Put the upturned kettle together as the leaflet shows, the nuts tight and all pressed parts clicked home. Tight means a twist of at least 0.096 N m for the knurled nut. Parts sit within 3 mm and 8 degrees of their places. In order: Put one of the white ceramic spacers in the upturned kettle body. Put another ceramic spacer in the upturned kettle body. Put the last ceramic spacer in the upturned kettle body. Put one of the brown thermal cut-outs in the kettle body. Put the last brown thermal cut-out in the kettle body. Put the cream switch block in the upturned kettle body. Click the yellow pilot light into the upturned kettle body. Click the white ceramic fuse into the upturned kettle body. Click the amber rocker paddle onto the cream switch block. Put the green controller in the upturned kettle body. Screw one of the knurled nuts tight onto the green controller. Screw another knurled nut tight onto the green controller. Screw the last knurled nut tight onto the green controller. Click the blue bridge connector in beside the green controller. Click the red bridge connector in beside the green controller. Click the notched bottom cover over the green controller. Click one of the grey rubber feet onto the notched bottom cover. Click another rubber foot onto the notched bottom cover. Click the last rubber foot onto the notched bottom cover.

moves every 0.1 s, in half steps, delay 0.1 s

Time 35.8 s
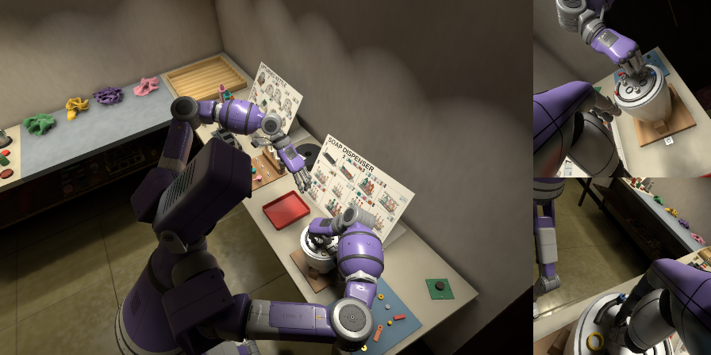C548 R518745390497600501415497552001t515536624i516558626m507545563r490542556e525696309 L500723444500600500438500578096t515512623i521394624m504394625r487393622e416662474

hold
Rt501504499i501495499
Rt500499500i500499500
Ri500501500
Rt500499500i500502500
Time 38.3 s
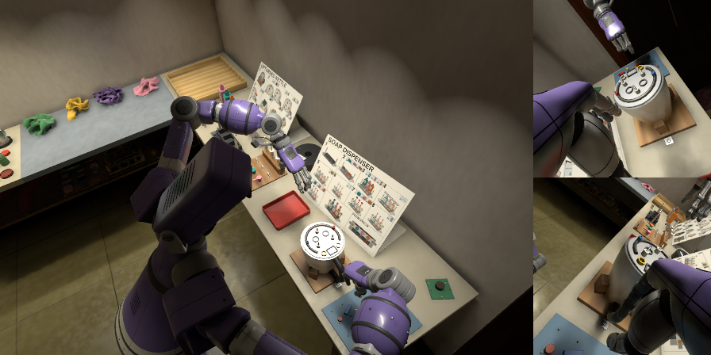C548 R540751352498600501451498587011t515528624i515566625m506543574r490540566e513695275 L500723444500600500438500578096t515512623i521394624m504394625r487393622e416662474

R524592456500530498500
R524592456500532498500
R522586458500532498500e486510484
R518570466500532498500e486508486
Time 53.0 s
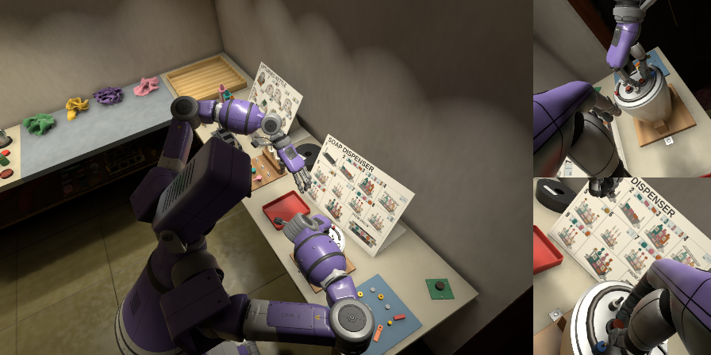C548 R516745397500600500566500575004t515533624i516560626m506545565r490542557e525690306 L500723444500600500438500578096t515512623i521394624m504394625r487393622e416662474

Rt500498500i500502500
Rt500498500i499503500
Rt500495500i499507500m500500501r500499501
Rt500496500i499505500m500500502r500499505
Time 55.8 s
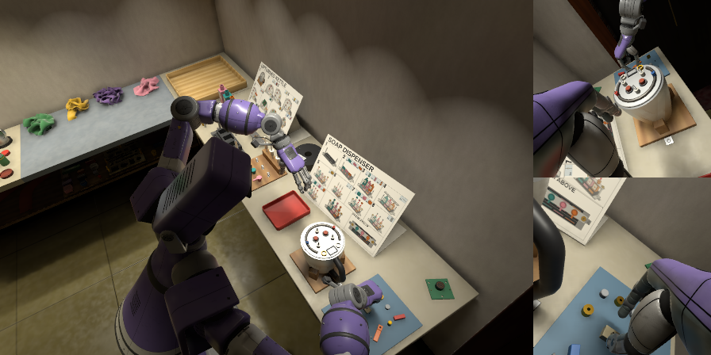C548 R550773351500600500586500551012t515527624i515566625m507543574r490540566e508700269 L500723444500600500438500578096t515512623i521394624m504394625r487393622e416662474

hold
hold
hold
R510510504t500499500i500502500
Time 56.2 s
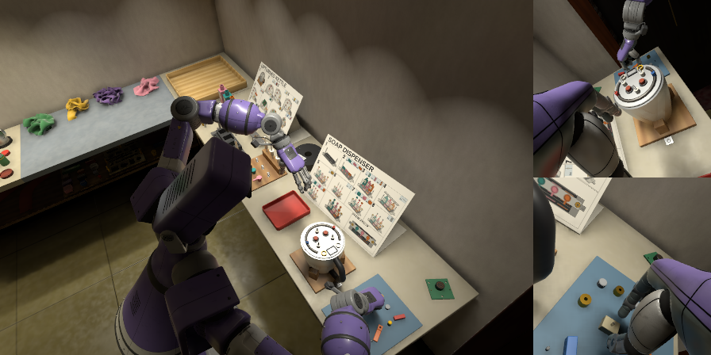C548 R551777349500600500587500549012t515527624i515566625m507543574r490540566e508700270 L500723444500600500438500578096t515512623i521394624m504394625r487393622e416662474

R518520508
R516524508i500501500
R510522504t500499500
R504522500
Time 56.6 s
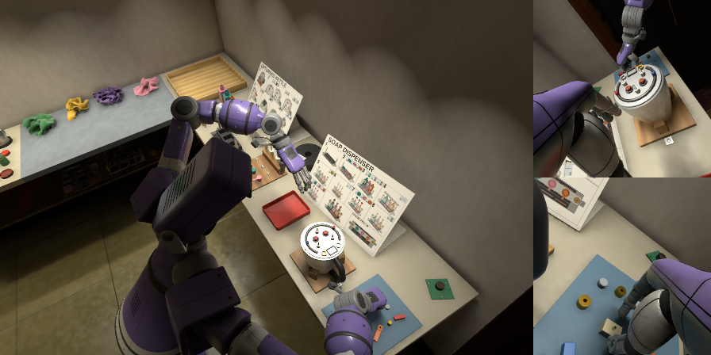C548 R554781350500600500587500549014t515526624i515568625m507544574r490540566e510702272 L500723444500600500438500578096t515512623i521394624m504394625r487393622e416662474

R500520500
R500512502
hold
R500502500
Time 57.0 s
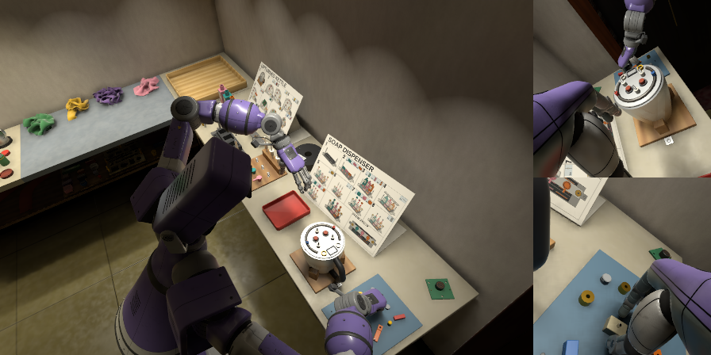C548 R554784350500600500587500549015t515526624i515568625m507544574r490540566e511703273 L500723444500600500438500578096t515512623i521394624m504394625r487393622e416662474

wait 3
Rt500506500i500496500
hold
Ri500496500
Rt500505500i500496500
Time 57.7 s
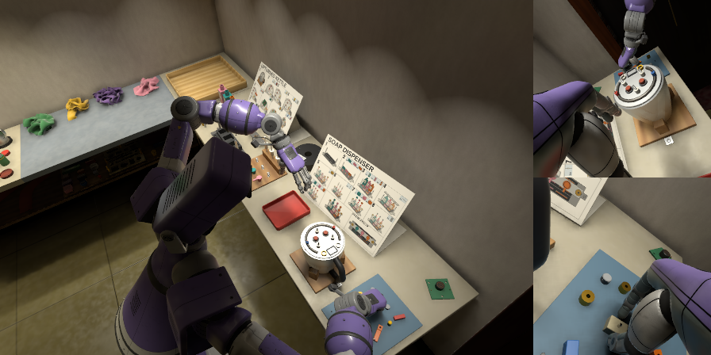C548 R554785350500600500587500549009t515530625i515565625m507544574r490540566e511703273 L500723444500600500438500578096t515512623i521394624m504394625r487393622e416662474

Rt500504500i500496500
Rt501500500i500498500
Rt501504499i501496499
R500500500t501508497i501492497m500500497r500500497
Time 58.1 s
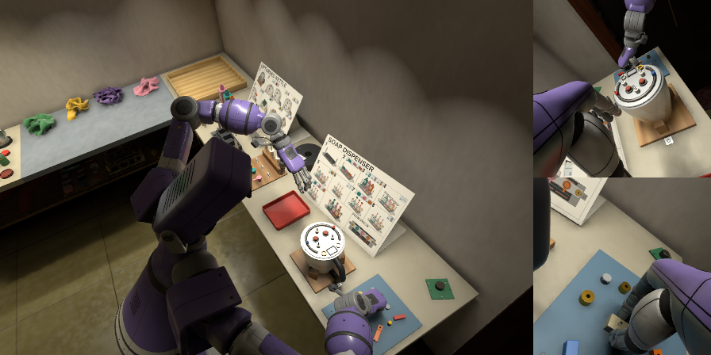C548 R554785350500600500587500549006t515532625i515563626m507544574r490540566e511703273 L500723444500600500438500578096t515512623i521394624m504394625r487393622e416662474

Rt501512496i502490497
Rm500500497r500500497
R500486500m500500497r500500497
R500464500i501490497m500500497r500500497
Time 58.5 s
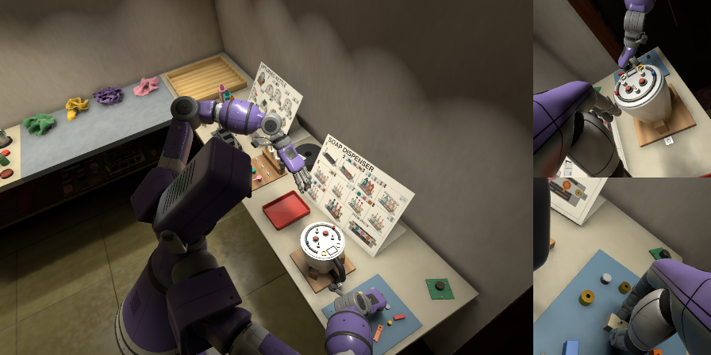C548 R554785350500600500587500549004t515534624i516562625m507544571r490540563e511703273 L500723444500600500438500578096t515512623i521394624m504394625r487393622e416662474

R500436502m500500497r500500497
R498410504
R494404510500490500500m500500497r500501497
R488412518500472500500e492464486
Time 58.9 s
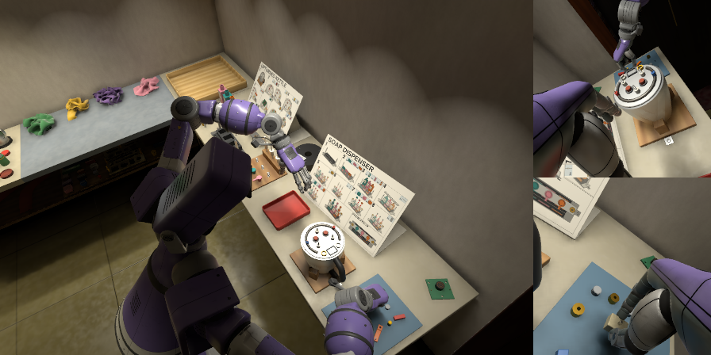C548 R554773350500600500587500549004t515534624i515562625m507544568r490540560e509699271 L500723444500600500438500578096t515512623i521394624m504394625r487393622e416662474

R482426526500456500500m500500497r500501498
R478432532500448500500
R474438536500446502500m500501498r500501499
R474440538500446502500
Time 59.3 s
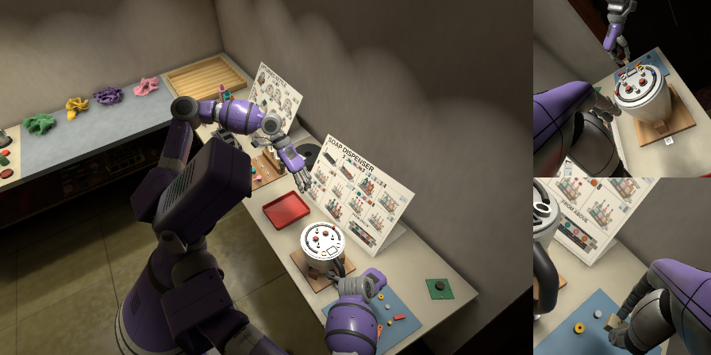C548 R550756355501600500571499570004t515534624i515562625m507544565r490541557e508693268 L500723444500600500438500578096t515512623i521394624m504394625r487393622e416662474

R474440538500444500500
R474440540500444500500m499500499r499501499
R470448544500444500500
R464460552500444500500
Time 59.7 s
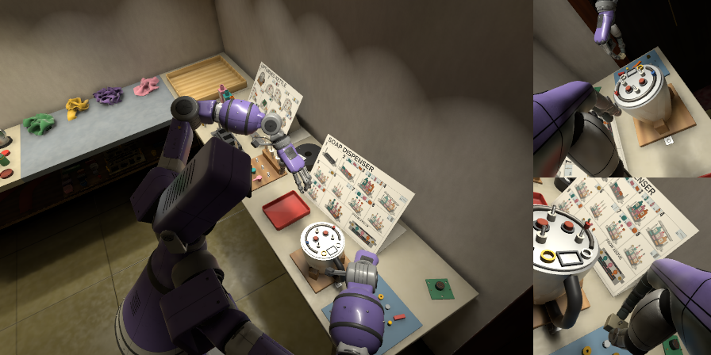C548 R545743363501600500539500592004t515534624i515562625m507545563r490543556e510690271 L500723444500600500438500578096t515512623i521394624m504394625r487393622e416662474

R460478558500444500500e530488544
R458498560500446502500
R458510558500446502500
R460516556500446500500
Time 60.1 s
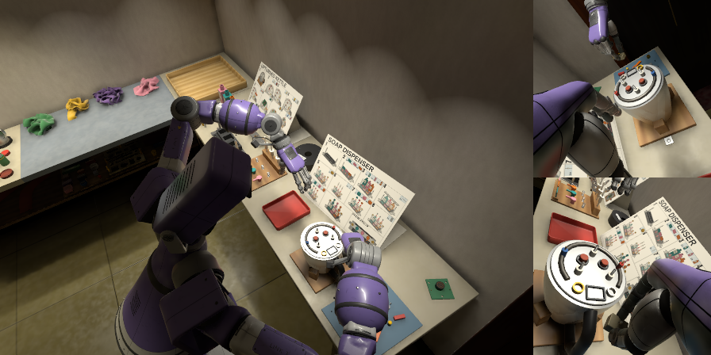C548 R537738374500600500500500600004t515534624i515562625m506545563r489543556e516688280 L500723444500600500438500578096t515512623i521394624m504394625r487393622e416662474

R466516548500444500500
R474514536500446500500
R486508522500458500500
R492504510500478500500t500509498i502489497
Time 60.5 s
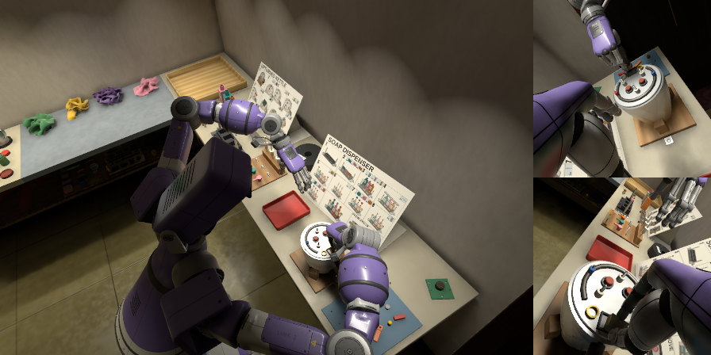C548 R530741384500600500462500592004t515534624i515562625m506545563r489543556e521691292 L500723444500600500438500578096t515512623i521394624m504394625r487393622e416662474

hold
hold
hold
hold
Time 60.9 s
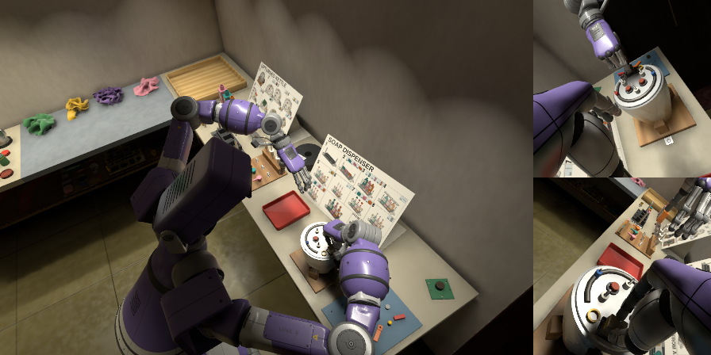C548 R528742385500600500453500588005t515533624i516561625m506545563r489543556e522692295 L500723444500600500438500578096t515512623i521394624m504394625r487393622e416662474

R502504500498504500500
R502508498498508502500e500492500
R500508498e498494494
R500508498500504500500t501511497i501490497
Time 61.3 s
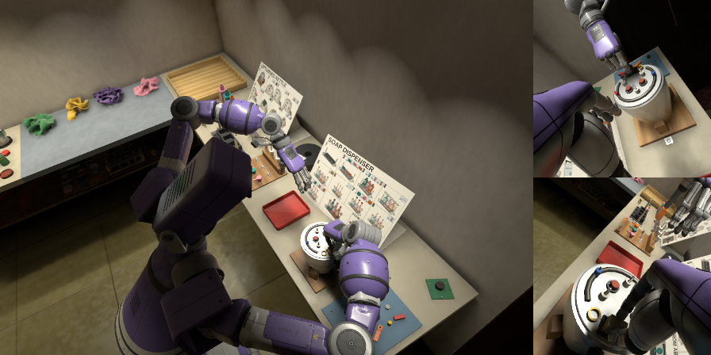C548 R529743385500600499455501589005t515533624i516561625m506545563r489543556e522691295 L500723444500600500438500578096t515512623i521394624m504394625r487393622e416662474

R500508500
R500506500
hold
hold
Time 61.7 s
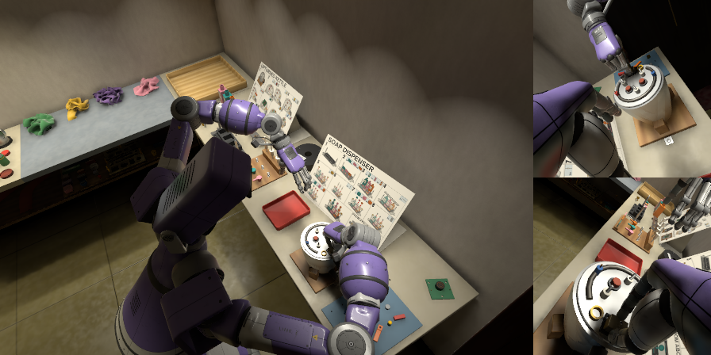C548 R529744385500600499457501590004t515533624i515562625m506545563r489543556e522692295 L500723444500600500438500578096t515512623i521394624m504394625r487393622e416662474

hold
Rt501505499i501495499
Rt500499500i500499500
Ri500501500
Rt500498500i500501500
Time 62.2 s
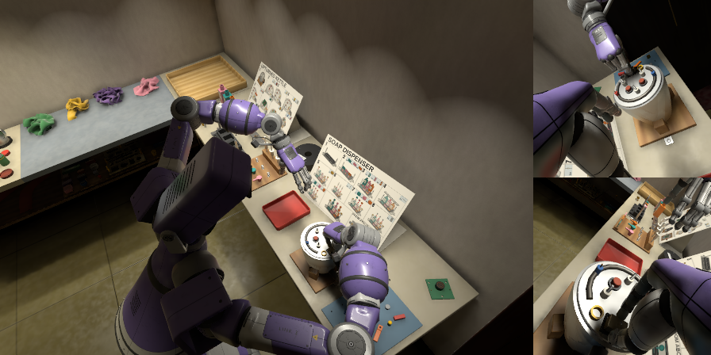C548 R529744385500600499457501590006t515532625i515562626m506545563r489543556e522692295 L500723444500600500438500578096t515512623i521394624m504394625r487393622e416662474

Rt500498500i500502500
Rt500498500i500503500
Rt500495500i499505500m500499504r500498504
Ri500503500r500499505
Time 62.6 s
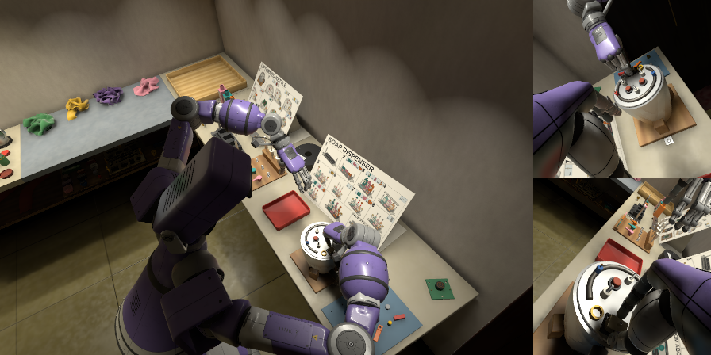C548 R529744385500600499457501590010t514530625i515565626m506545563r489543556e522692295 L500723444500600500438500578096t515512623i521394624m504394625r487393622e416662474

Rm500499508r501499505
Rr501499506
hold
Rt501500500m500500502r500499504
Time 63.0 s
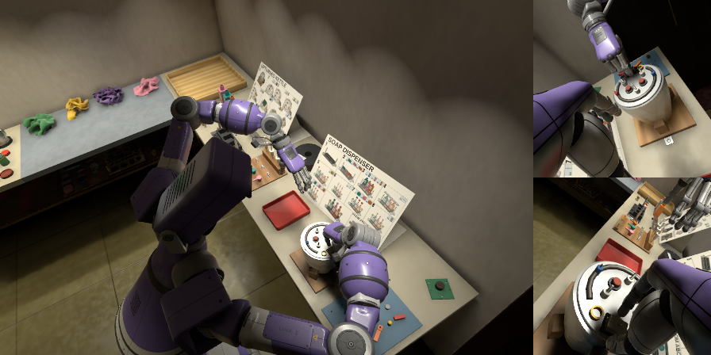C548 R529744385500600499457501590014t514526625i516568626m506543571r490541563e522692295 L500723444500600500438500578096t515512623i521394624m504394625r487393622e416662474

R502490498m500500502
R504472494500502500500m500500502
R518458478500508500500m500500502
R540458450500518500500m500501502
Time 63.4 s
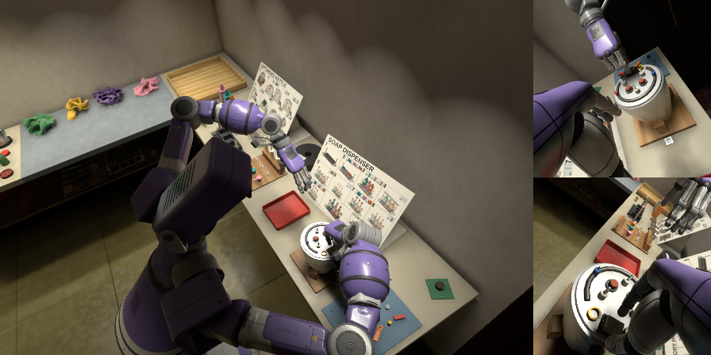C548 R529740384500600499458500591014t515526625i516568626m506543573r490540566e522691294 L500723444500600500438500578096t515512623i521394624m504394625r487393622e416662474

R557482428500524500500
R561520422500524500500e474504444
R561552424500524500500
R557564430500524500500
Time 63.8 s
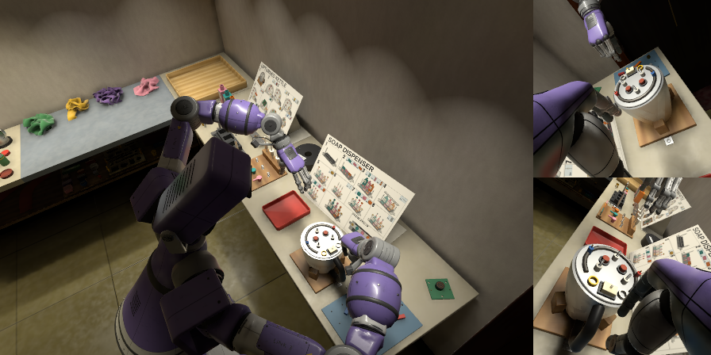C548 R541740370499600500473500596015t515526625i516568626m506544574r490540566e518690284 L500723444500600500438500578096t515512623i521394624m504394625r487393622e416662474

R555574430498526500500
R555576430500526498500
R555574432500524498500
R555572432500524498500
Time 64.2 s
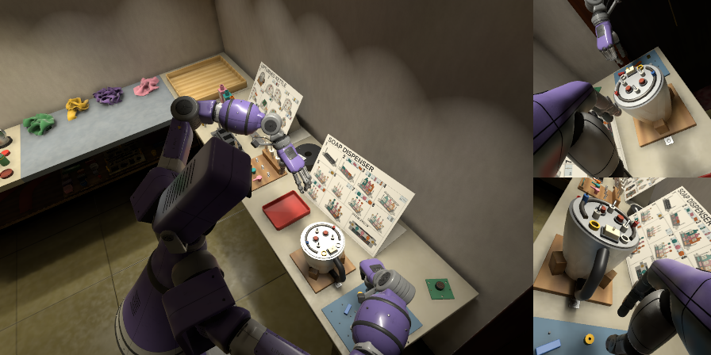C548 R552755356500600500491500600015t515526625i516568626m506544574r490540566e513695276 L500723444500600500438500578096t515512623i521394624m504394625r487393622e416662474

R553574432500526500500e488516486
R552574432500526500500e492516492
R550570434500526498500e496518496
R544560444500524498500
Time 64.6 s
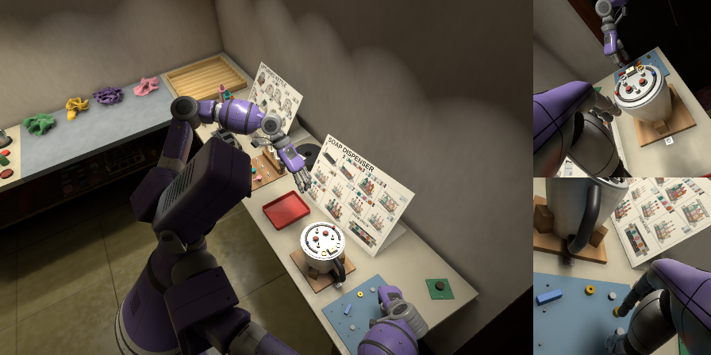C548 R564770342499600500509500600015t515526625i516568626m506544574r490540566e511699273 L500723444500600500438500578096t515512623i521394624m504394625r487393622e416662474

R530542460500520498500
R514520482
R504504496
hold
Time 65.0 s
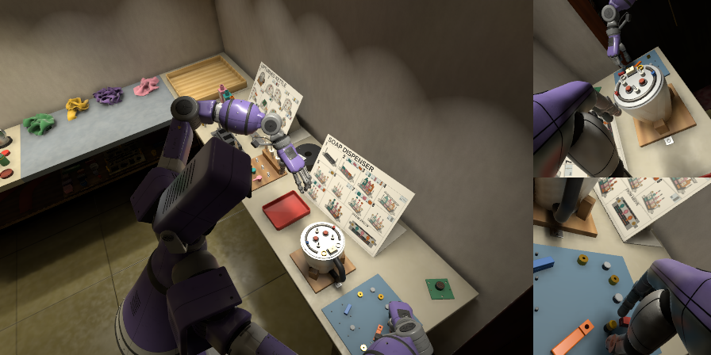C548 R569777335500600500520500598015t515526625i516568626m506544574r490540566e510702273 L500723444500600500438500578096t515512623i521394624m504394625r487393622e416662474

hold
R502508510t500503499i500497499
R506516518t500508498i500493498m500500498r500500499
R506522516t500502500i500498500m500499500r500500501
R504520508t500504499i500496499m500500499r500500499
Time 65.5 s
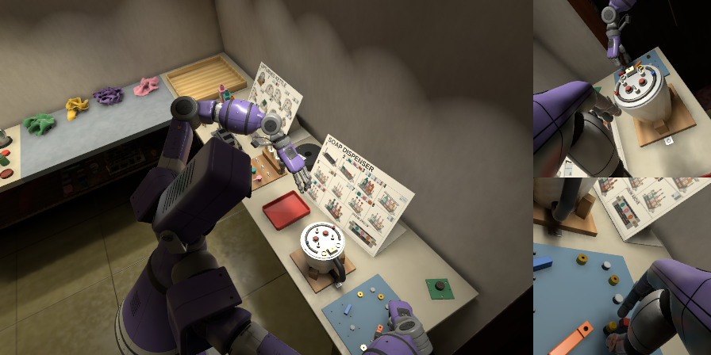C548 R569779337500600500520500598010t515529624i516565625m506544574r490540566e511703274 L500723444500600500438500578096t515512623i521394624m504394625r487393622e416662474

R502520504t501507498i501494498m500500497r500500497
R500518502t500498501i499501501m500500501r500500501
R500510500t500499501i500501501m500500501r500500501
R500504500t499494502i499504502m500500502r500500502
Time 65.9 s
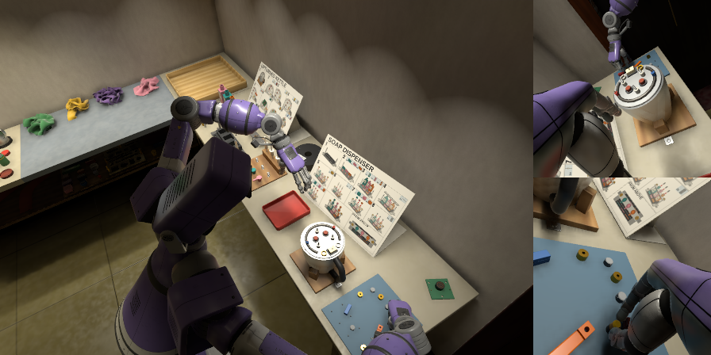C548 R570783338500600500520500598003t516534623i516560624m506543572r490540564e512705276 L500723444500600500438500578096t515512623i521394624m504394625r487393622e416662474

Rt500497500
Rt500498500m500500501
Rt500504500i500496500
Rt500505500i501493499
Rt500505500
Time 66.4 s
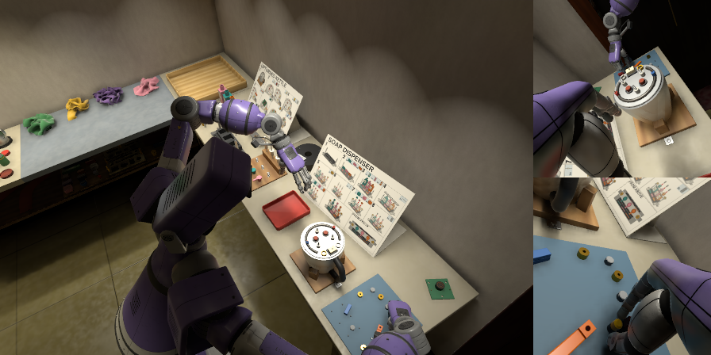C548 R570784338500600500520500598009t515530624i515564626m506543574r490540566e512706277 L500723444500600500438500578096t515512623i521394624m504394625r487393622e416662474

Rt500505500i501494500
hold
Rt500501499i500499499
Rt500504498i500496497m500500497r500500498
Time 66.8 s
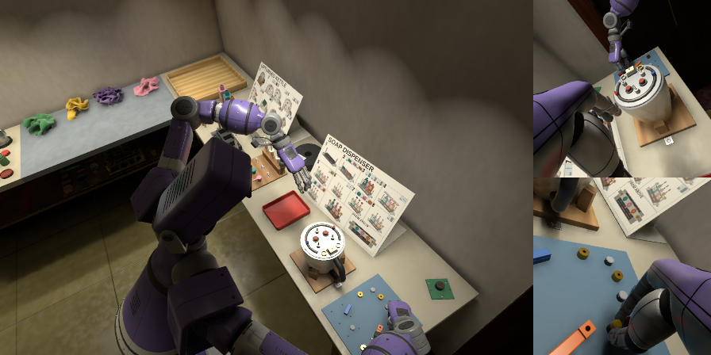C548 R570783338500600500520500598001t515534625i516558626m506543574r490540566e512705277 L500723444500600500438500578096t515512623i521394624m504394625r487393622e416662474

Rr500500497
R500498500t501507499i501494499m500500497
R496482504m500500497r500500497
R490464510m500500497r500500497
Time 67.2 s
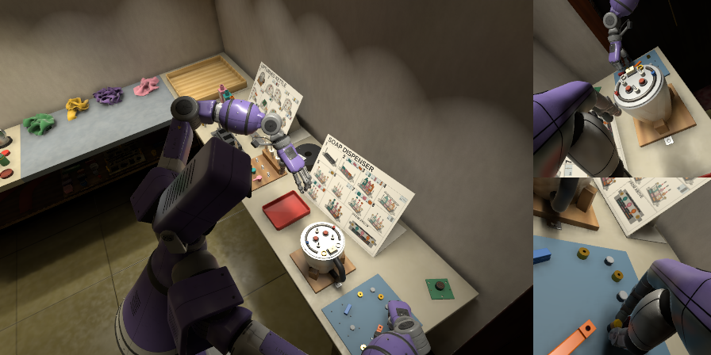C548 R570783338500600500520500598001t515535624i516557625m506543572r490540563e512705276 L500723444500600500438500578096t515512623i521394624m504394625r487393622e416662474

R476446524i501493498m500500497
R460434538m500500497r500501498
R448426548t501507498m500500497r500501498
R446424552t501508497i501492497m500500497r500501498e494464486
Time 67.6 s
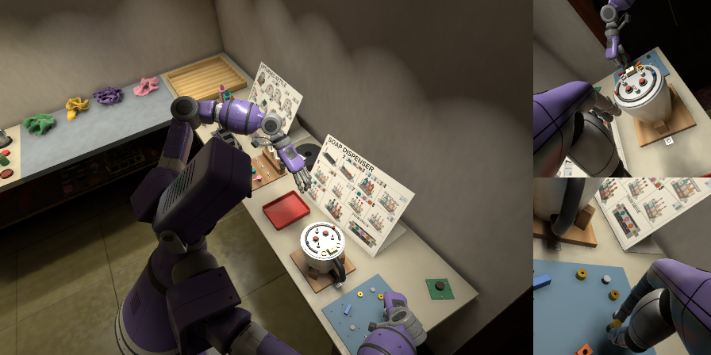C548 R565773342501600500520500598000t515535625i516557626m506544568r490541560e511701273 L500723444500600500438500578096t515512623i521394624m504394625r487393622e416662474

R444420554m500501498r500501498
R446422552m500501498r500501498
R446422552500500502500
R446422552
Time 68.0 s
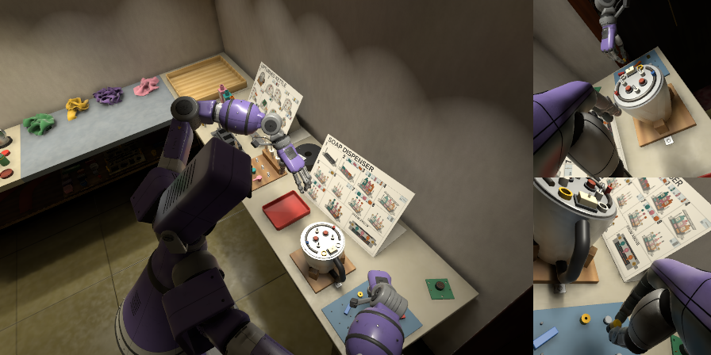C548 R554757353501600500520500598000t515535624i516557625m507544565r490542558e509694270 L500723444500600500438500578096t515512623i521394624m504394625r487393622e416662474

R444422556
R442428558
R434444564e518472526
R428464567
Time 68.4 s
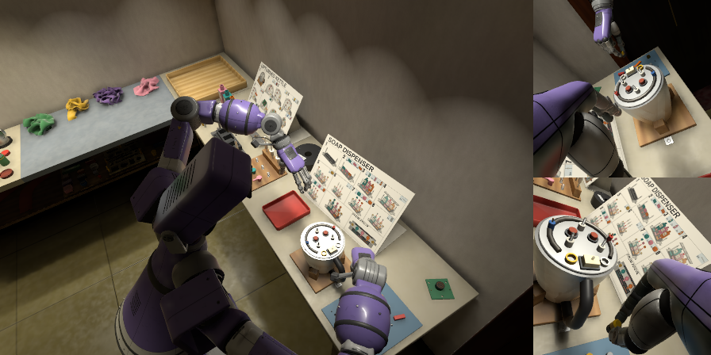C548 R542741364500600500520500598001t515535624i516557625m507545564r490542557e511690272 L500723444500600500438500578096t515512623i521394624m504394625r487393622e416662474

R423484571
R427502569
R444514554
R464524534
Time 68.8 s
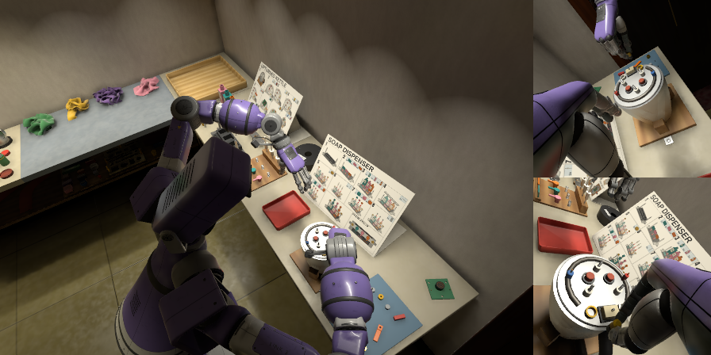C548 R527737379500600500520500598001t515535624i516557625m507545564r490542557e516686281 L500724444500600500438500578096t515512623i521394624m504394625r487393622e416662474

R484520514
hold
R500500500
hold
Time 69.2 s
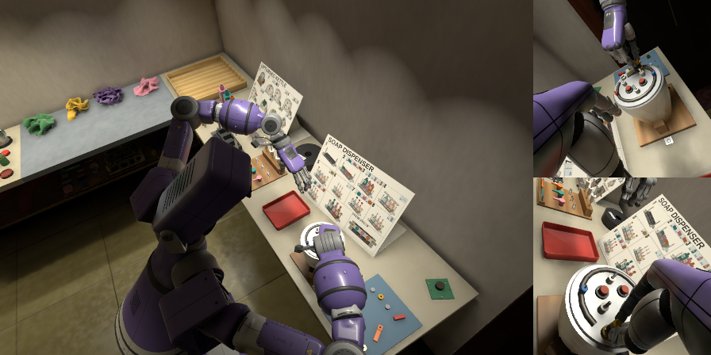C548 R522740383500600500520500598001t515535624i516557625m507545564r490542557e518688285 L500723444500600500438500578096t515512623i521394624m504394625r487393622e416662474

R500500500t500509497i501491497m500500499r500501499
R502504498t501510497
R502508498
R502510500i502490497m500500499
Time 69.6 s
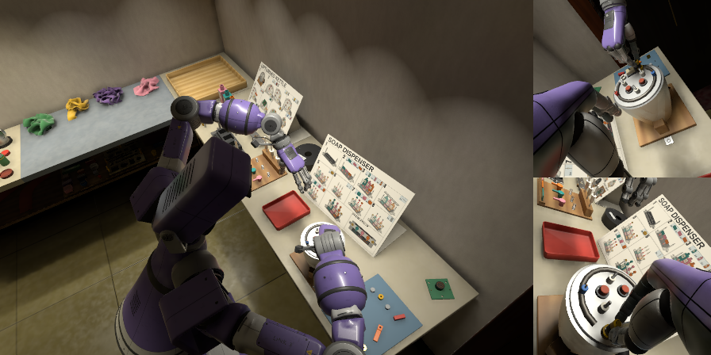C548 R522741383500600500520500598000t515535624i516557625m507545564r490543556e518688284 L500723444500600500438500578096t515512623i521394624m504394625r487393622e416662474

R500508500
R500508500
R500508500
R500508500
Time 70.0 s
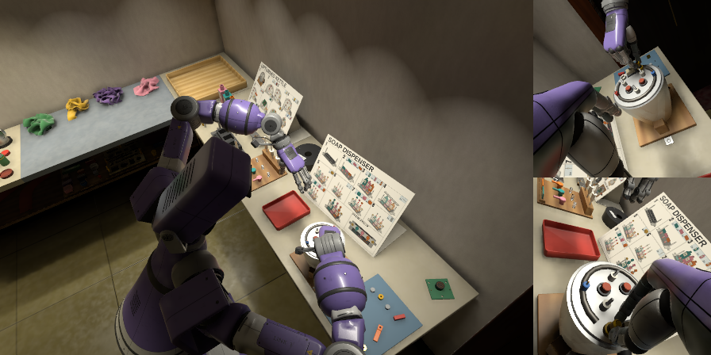C548 R522742383500600500520500598000t515535624i517557626m507545563r490543556e518688284 L500723444500600500438500578096t515512623i521394624m504394625r487393622e416662474

R500506500
R500506500
R500506500
hold
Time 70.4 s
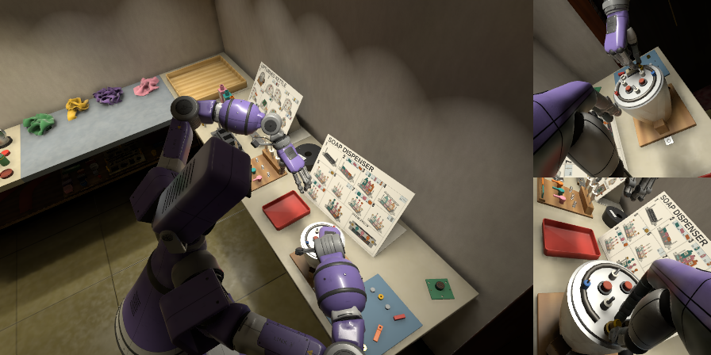C548 R522743383500600500520500598000t515535624i517556626m507545563r490543556e518689284 L500723444500600500438500578096t515512623i521394624m504394625r487393622e416662474

hold
R500500500
R500498500
R500498500
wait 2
Rt501505499i501495498
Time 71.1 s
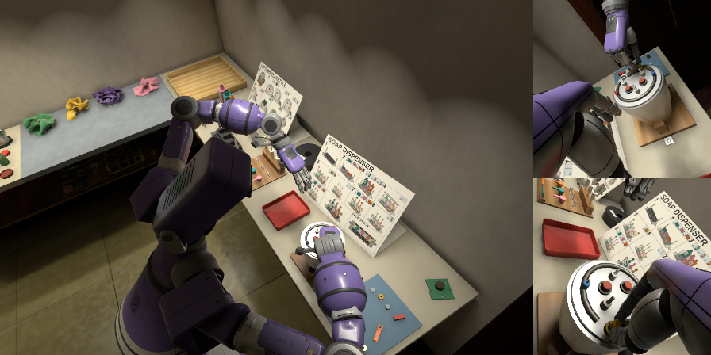C548 R522743383500600500520500598001t515535624i517556626m507545563r490543556e518689284 L500723444500600500438500578096t515512623i521394624m504394625r487393622e416662474

Rt500501500i500499500
Rt500499500i500501500
Rt500499500i500502500
Rt500498500i500502500
Rt500497500i499503500
Rt500495500i499506500m500499504r500498504
Rt500497500r500499505
Ri499504500m500499508r500499505
